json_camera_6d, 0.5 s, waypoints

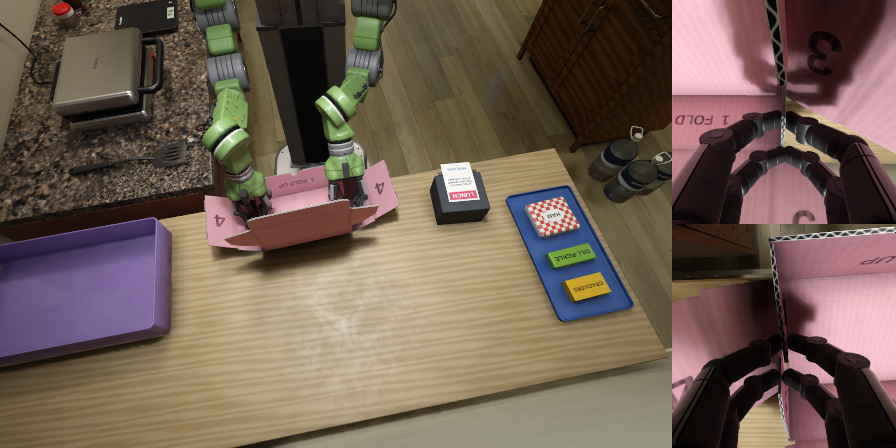R -205 -32 958, 7 55 84, 98 -18 4, 1, tips 19 -7 147, 18 10 147, -18 5 147, -18 -11 147. L 35 -33 930, 14 89 43, 98 -17 4, 0, tips 18 5 145, 18 -7 145, -18 -3 144, -18 5 145. Base. Camera 897, -4 -43 -90
{"right": {"position": [-0.205, -0.032, 0.958], "rotation": [-0.167, -0.820, 0.548, 0.984, -0.176, 0.036], "gripper": 0.001, "thumb": [0.019, -0.007, 0.147], "index": [0.018, 0.010, 0.147], "middle": [-0.018, 0.005, 0.147], "ring": [-0.018, -0.011, 0.147]}, "left": {"position": [0.035, -0.033, 0.930], "rotation": [-0.111, -0.417, 0.902, 0.984, -0.174, 0.040], "gripper": 0.000, "thumb": [0.018, 0.005, 0.145], "index": [0.018, -0.007, 0.145], "middle": [-0.018, -0.003, 0.144], "ring": [-0.018, 0.005, 0.145]}, "base": [0.000, 0.000, 0.000]}

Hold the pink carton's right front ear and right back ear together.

{"right": {"position": [-0.204, -0.029, 0.961], "rotation": [-0.156, -0.739, 0.656, 0.984, -0.174, 0.039], "gripper": 0.001, "thumb": [0.019, 0.028, 0.122], "index": [0.018, -0.036, 0.110], "middle": [-0.018, -0.039, 0.109], "ring": [-0.018, 0.035, 0.111]}, "left": {"position": [0.036, -0.031, 0.939], "rotation": [-0.113, -0.443, 0.890, 0.983, -0.177, 0.037], "gripper": 0.000, "thumb": [0.018, -0.026, 0.124], "index": [0.018, 0.036, 0.111], "middle": [-0.018, 0.037, 0.111], "ring": [-0.018, -0.036, 0.111]}, "base": [0.000, 0.000, 0.000]}
